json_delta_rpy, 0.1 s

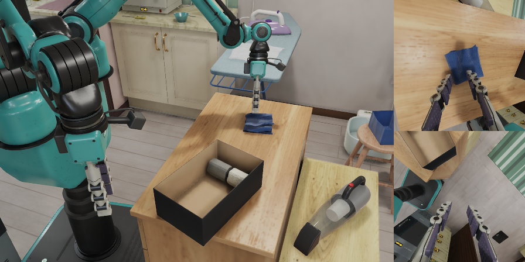R 390 -440 258, 0 1 -100, 35 -94 0, 40. L 614 251 56, 2 -33 -94, 7 -94 33, 36. Camera 670 -848 715, -20 80 -57, 98 22 -4

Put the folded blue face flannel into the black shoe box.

{"left": {"position": {"x": 0.2, "y": 0.7, "z": 0.0}}}
